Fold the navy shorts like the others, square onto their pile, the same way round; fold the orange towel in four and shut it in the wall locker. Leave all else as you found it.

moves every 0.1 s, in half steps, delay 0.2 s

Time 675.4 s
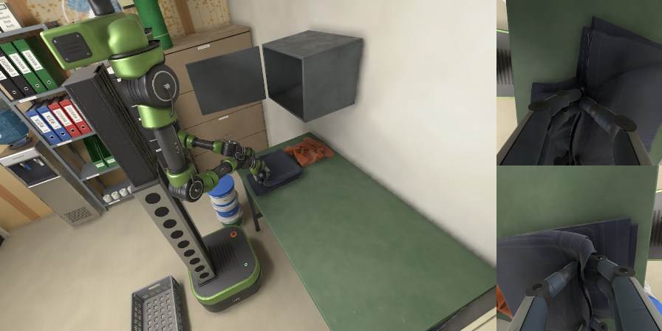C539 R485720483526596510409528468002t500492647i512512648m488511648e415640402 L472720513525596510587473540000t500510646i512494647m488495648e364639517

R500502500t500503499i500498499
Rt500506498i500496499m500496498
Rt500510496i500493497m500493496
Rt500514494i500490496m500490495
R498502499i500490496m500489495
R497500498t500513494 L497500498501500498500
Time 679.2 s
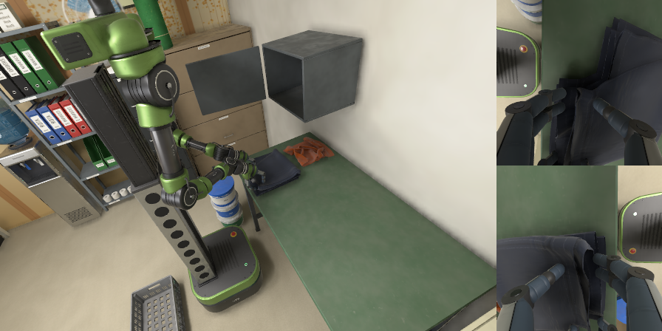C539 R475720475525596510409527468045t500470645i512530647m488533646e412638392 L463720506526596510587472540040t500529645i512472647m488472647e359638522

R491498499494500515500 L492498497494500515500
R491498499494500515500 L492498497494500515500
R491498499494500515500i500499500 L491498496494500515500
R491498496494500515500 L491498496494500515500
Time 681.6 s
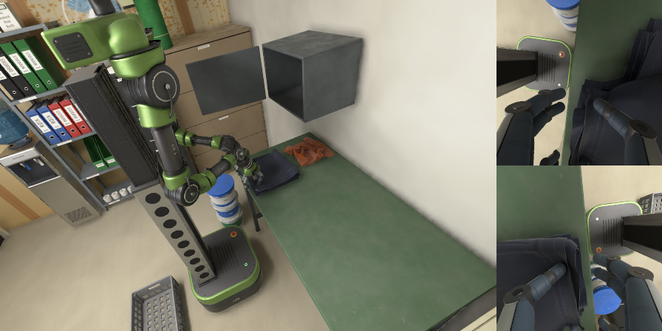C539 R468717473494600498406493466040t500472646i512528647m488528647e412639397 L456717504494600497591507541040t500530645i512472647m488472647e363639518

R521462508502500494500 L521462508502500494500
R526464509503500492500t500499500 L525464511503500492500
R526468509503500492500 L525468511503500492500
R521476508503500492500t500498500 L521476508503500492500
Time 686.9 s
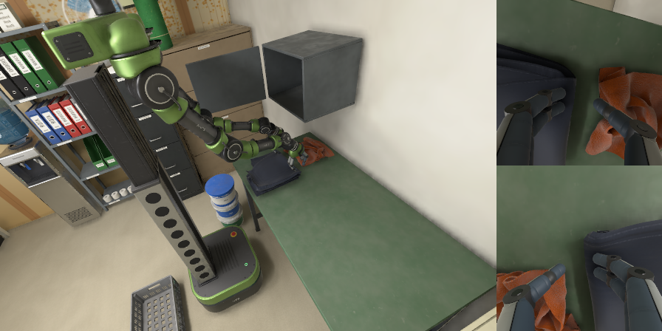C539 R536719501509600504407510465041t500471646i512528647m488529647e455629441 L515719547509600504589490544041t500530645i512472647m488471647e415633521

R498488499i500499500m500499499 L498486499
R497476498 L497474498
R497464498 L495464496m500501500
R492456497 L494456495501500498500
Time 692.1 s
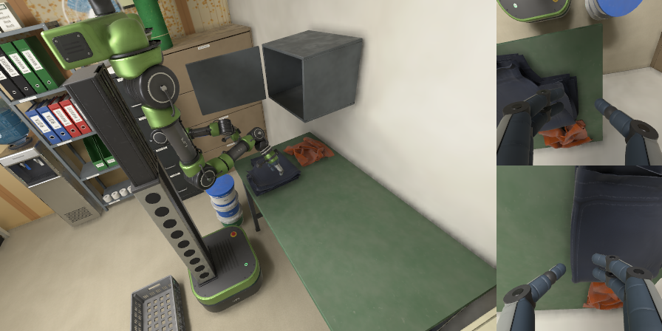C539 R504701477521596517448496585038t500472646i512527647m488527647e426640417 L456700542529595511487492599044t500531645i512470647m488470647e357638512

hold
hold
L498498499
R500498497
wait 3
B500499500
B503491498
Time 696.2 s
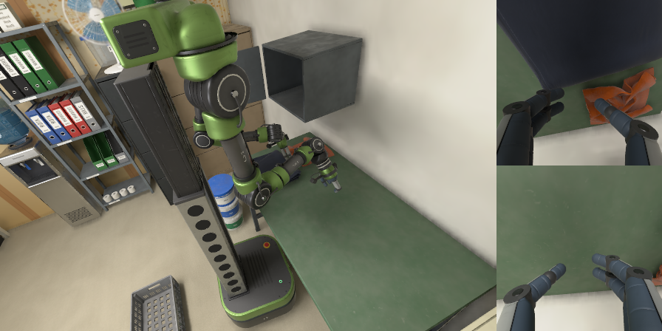C539 R563701435523596515458496591038t500472646i512527647m488527647e479640385 L523700506530595508498492600044t500531645i512470647m488470647e421638487

Re498512499 Le497510500
Re498520499 Le497518500
R498498499e498528499 L498498499e497528500
R498496499e500530500 Le498530499
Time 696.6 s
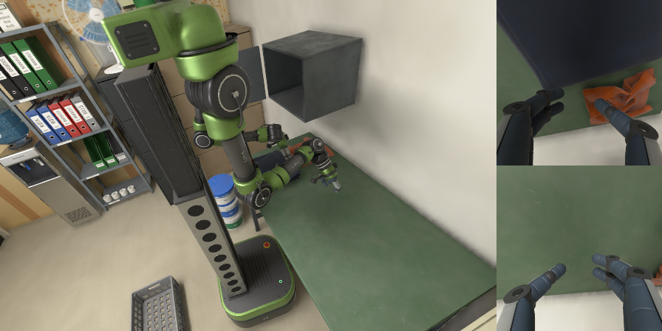C539 R563701435523596515458496591038t500472646i512527647m488527647e479641385 L523700506530595508498492600044t500531645i512470647m488470647e420639487

Re500536500 Le500534500
Re500540500 Le498540499
Re502544501 Le500544500
Re502548501 Le500548500
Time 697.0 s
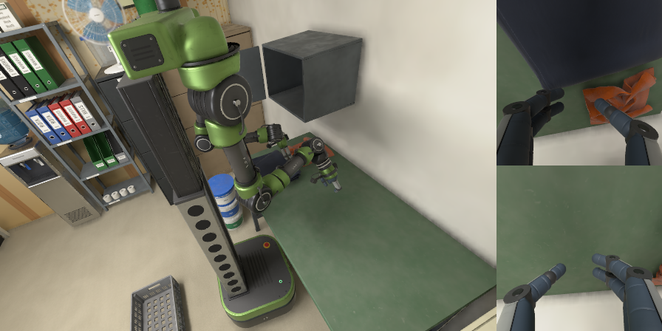C539 R563701435523596515458496591038t500472646i512527647m488527647e479645385 L523700506530595508498492600044t500531645i512470647m488470647e420643487

Re503550502 Le503552500
Re505552504 Le503554500
Re506552505 Le506554499
Re508552506 Le507554500
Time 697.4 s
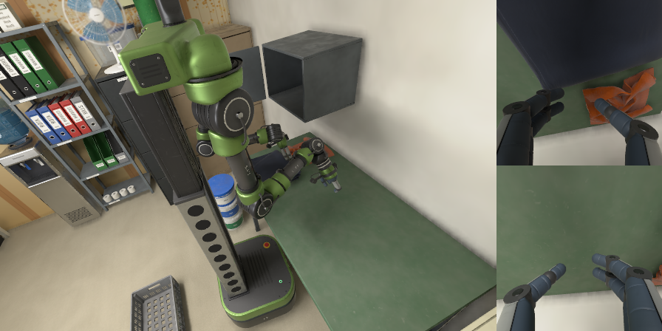C539 R563701435523596515458496591038t500472646i512527647m488527647e479656385 L523699506530595508499492600044t500531645i512470647m488470647e420653487

Re507552508 Le507554500
Re509552509 Le510556500
Re510552510 Le511556498
Re510552510 Le513556499
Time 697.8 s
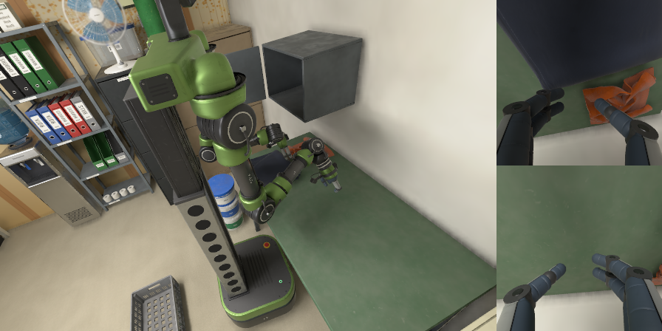C539 R563701435523596515458496591038t500472646i512527647m488527647e480662386 L523699506530595508498492600044t500531645i512470647m488470647e421660487

Re512550511 Le516556499
Re513550512 Le517556500
Re513548512 Le518556499
Re512542511 Le517548500
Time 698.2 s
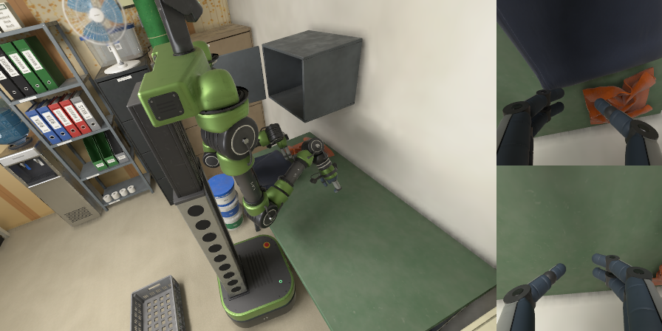C539 R563701435523596515458496591038t500472646i512527647m488527647e482673388 L523699506530595508499492600044t500531645i512470647m488470647e423671487

R498500499e510536510 L498500499e516540499
Re509528509 Le513532499
hold
Re506516505 Le508518499
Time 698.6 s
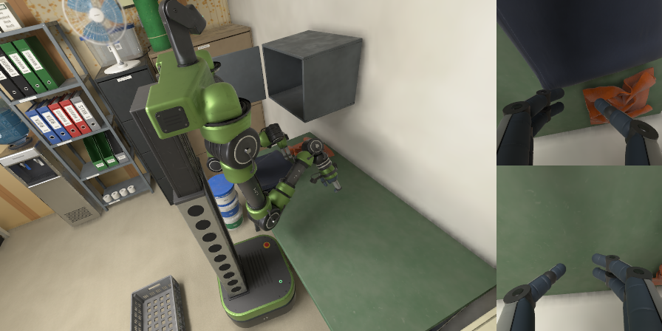C539 R563701435523596515458496591038t500472646i512527647m488527647e484680389 L523699506530595508499492600044t500531645i512470647m488470647e426679487

hold
hold
hold
hold
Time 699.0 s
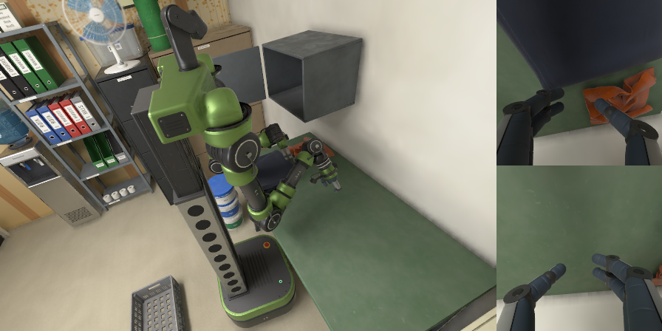C539 R563701435523596515458496591038t500472646i512527647m488527647e484682390 L523699506530595508499492600044t500531645i512470647m488470647e427681487

R497502500 L497500500
R498504503 L496500502
R497506508 L494500505500498500500
R498510513502500501500 L491500509
R497512518 L488500513500496500500
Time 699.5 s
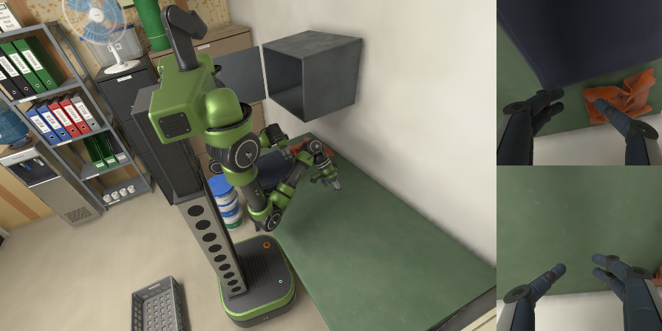C539 R563701436523596515458496591038t500472646i512527647m488527647e484682390 L522699507530595508498492600044t500531645i512470647m488470647e427681487

R496516522503500502500 L485502517499496502500
R494520528503500502500 L481502519499496502500
R494522532506502502500 L479500522499494502500
R493526540506502502500 L477500525
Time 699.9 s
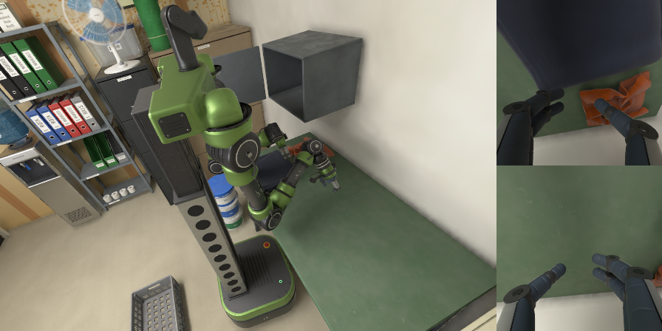C539 R562704440522596516458494591038t500472646i512527647m488527647e485681391 L520700509529595508496493600044t500531645i512470647m488470647e425681486

R494526545508502503500 L477500525499494502500
R493530550506500505500 L477502525499494502500
R491530553506500505500 L478500526500492500500
R491530553506500505500 L478502526500494500500
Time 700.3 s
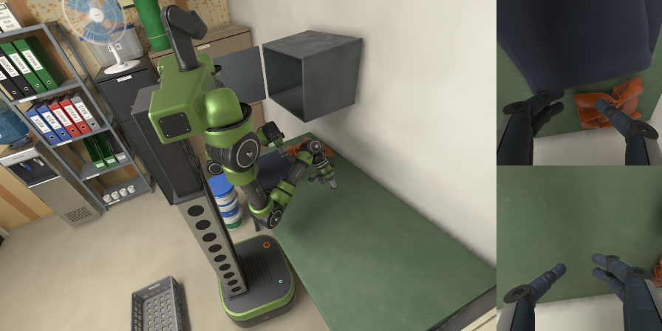C539 R562708446521596519459491591038t500472646i512527647m488527647e486681393 L517700513528596508493493600044t500531645i512470647m488470647e423680485

R491526556508502503500 L478500526500494500500
R491524556508502503500 L477502525499494502500
R491524556508500503500 L477500525499494502500
R491522556506500505500 L477500525499494502500
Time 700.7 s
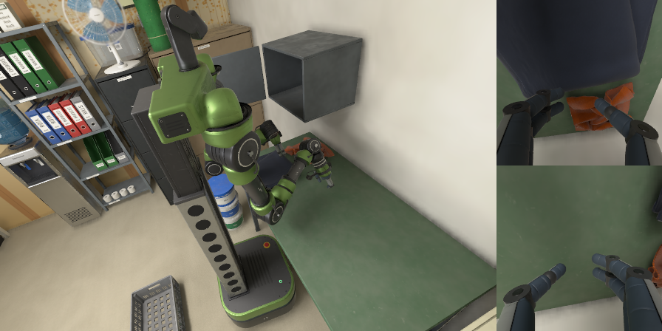C539 R560713455518596522460487591038t500472646i512527647m488527647e488680396 L514700518527596509490494599044t500531645i512470647m488470647e421680483

R490520557506500505500 L478500526499494502500
R490518557506502505500 L478500526499494502500
R490516557508502506500 L477502525499492502500
R490514557507500508500 L477500525
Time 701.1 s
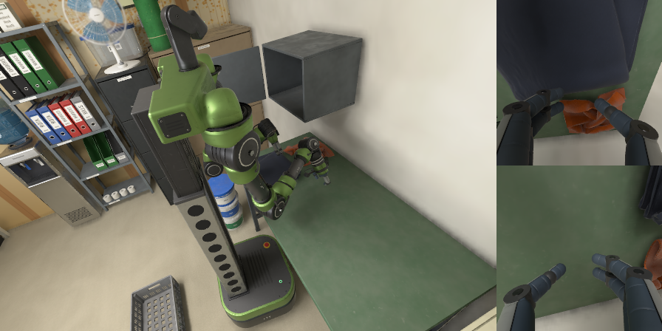C539 R559717465516595526460482590038t500472646i512527647m488527647e490679401 L510701522526596509486495599044t500531645i512470647m488470647e420680481

R492512558509500509500 L477500525502494501500
R492510558507500510500 L478500523500494500500
R492510558507500510500 L483500520500494500500
R492508561507500510500 L485500517499496502500
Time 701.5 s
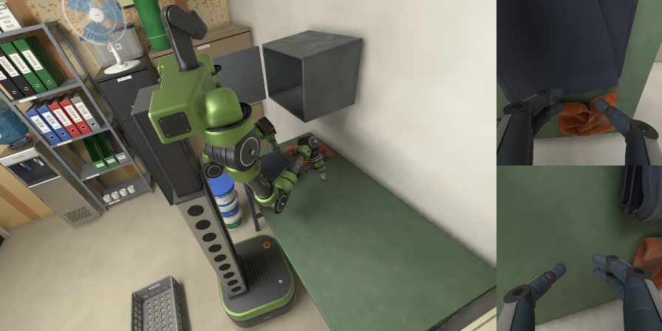C539 R557720476512595529462477590038t500472646i512527647m488527647e493677406 L506701527525596509483495598044t500531645i512470647m488470647e420679478

R491510560507500510500 L489500512
R490508562509500511500 L491500509
R488506561506500512500 L494500505500498500500
R488506561506500512500
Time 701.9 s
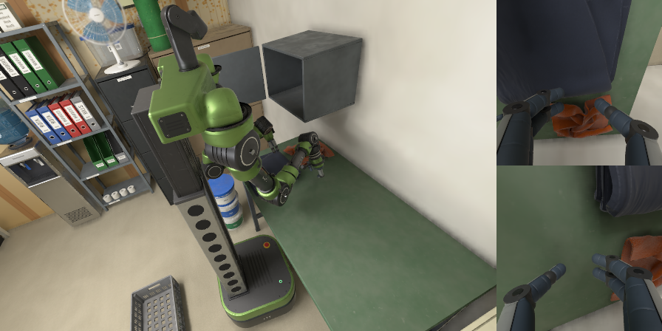C539 R556721486506594533464471589038t500472646i512527647m488527647e496674413 L504701530524597509481496598044t500531645i512470647m488470647e420679476

R486504559505500511500
R487504558505498511500
R487502555505498511500
R486502549503496510500
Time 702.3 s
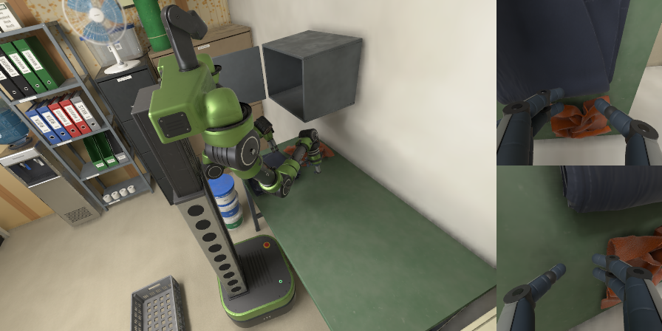C539 R554723498499593536466466587038t500472646i512527647m488527647e501669422 L504701531524597509480496598044t500531645i512470647m488470647e420679476

R488502543502496507500
R490502537502498507500
R489500532
R491500526502498504500
